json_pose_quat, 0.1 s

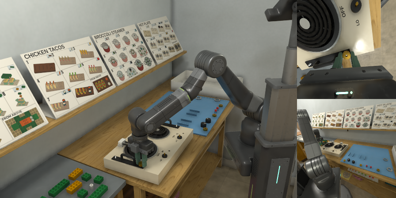R -155 600 81, 0 0 -100, -68 -73 0, 26. Base. Camera -1191 588 830, 92 -3 -39, -4 -100 -3
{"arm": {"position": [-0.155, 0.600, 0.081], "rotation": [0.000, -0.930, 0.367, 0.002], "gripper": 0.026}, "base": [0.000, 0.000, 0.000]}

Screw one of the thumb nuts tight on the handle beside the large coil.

{"arm": {"position": [-0.154, 0.600, 0.083], "rotation": [0.000, -0.906, 0.423, 0.001], "gripper": 0.041}}
